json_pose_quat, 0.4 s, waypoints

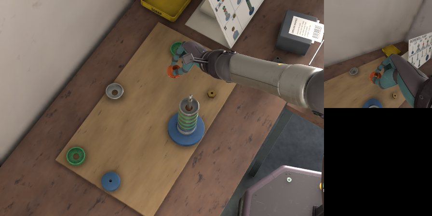R 604 -185 257, 47 17 -87, 34 -94 0, 6, tips 16 31 124, 16 58 126, 7 45 63, -10 43 56, -22 42 51. Camera 515 514 1500, 7 -41 -91, -98 -20 1
{"arm": {"position": [0.604, -0.185, 0.257], "rotation": [0.043, -0.952, -0.166, -0.255], "gripper": 0.006, "thumb": [0.016, 0.031, 0.124], "index": [0.016, 0.058, 0.126], "middle": [0.007, 0.045, 0.063], "ring": [-0.010, 0.043, 0.056], "little": [-0.022, 0.042, 0.051]}}

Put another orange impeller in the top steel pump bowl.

{"arm": {"position": [0.550, -0.111, 0.301], "rotation": [0.056, -0.946, -0.197, -0.252], "gripper": 0.000, "thumb": [0.016, 0.041, 0.121], "index": [0.018, 0.048, 0.122], "ring": [-0.011, 0.044, 0.055], "little": [-0.021, 0.041, 0.052]}}
